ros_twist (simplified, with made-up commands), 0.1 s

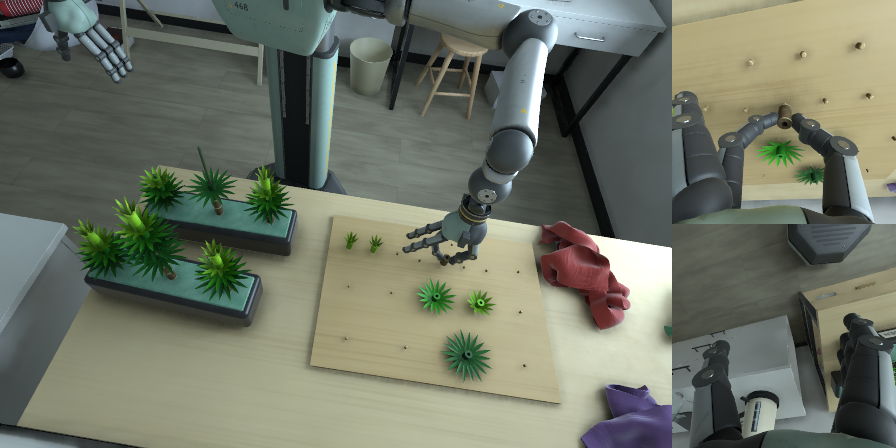R 371 -317 252, 0 0 -100, 0 100 0, 126, tips 0 -75 145, 23 74 147, 0 74 147, -23 74 147. L 446 586 47, 15 0 -99, 3 100 0, 11, tips 0 16 144, 23 -95 135, 0 -13 146, -23 -95 135. Base. Camera 941 411 805, -54 -11 -84, -31 95 8

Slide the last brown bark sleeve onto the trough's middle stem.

right_twist: {linear: {x: 0.000, y: 0.000, z: 0.000}, angular: {x: 0.00, y: 0.00, z: 0.00}}
right_gripper: {position: 0.126}
right_thumb: {thumb_x: 0.000, thumb_y: 0.000, thumb_z: 0.000}
right_index: {index_x: 0.000, index_y: 0.000, index_z: 0.000}
right_middle: {middle_x: 0.000, middle_y: 0.000, middle_z: 0.000}
right_ring: {ring_x: 0.000, ring_y: 0.000, ring_z: 0.000}
left_twist: {linear: {x: 0.013, y: -0.094, z: 0.138}, angular: {x: 0.00, y: 0.00, z: 0.00}}
left_gripper: {position: 0.000}
left_thumb: {thumb_x: 0.000, thumb_y: 0.000, thumb_z: 0.000}
left_index: {index_x: 0.000, index_y: 0.000, index_z: 0.000}
left_middle: {middle_x: 0.000, middle_y: 0.000, middle_z: 0.000}
left_ring: {ring_x: 0.000, ring_y: 0.000, ring_z: 0.000}
cmd_vel: {linear: {x: 0.000, y: 0.000}, angular: {z: 0.00}}
